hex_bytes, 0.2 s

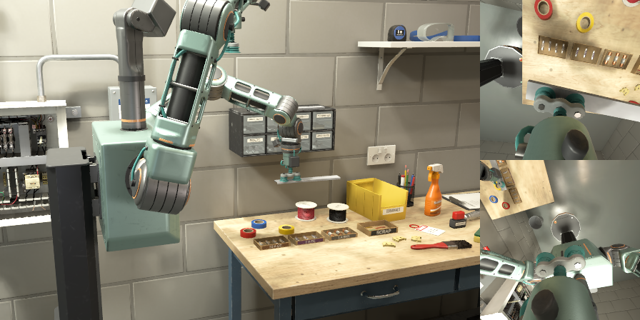R -22 34 1399, 0 100 0, 32 0 -95, 40. L 175 482 1756, 1 100 0, 97 -2 25, 0. Camera 1641, 0 23 97, 100 0 0

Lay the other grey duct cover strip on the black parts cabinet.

8008008008008008000008EC7D65CD80D8067D7FFF
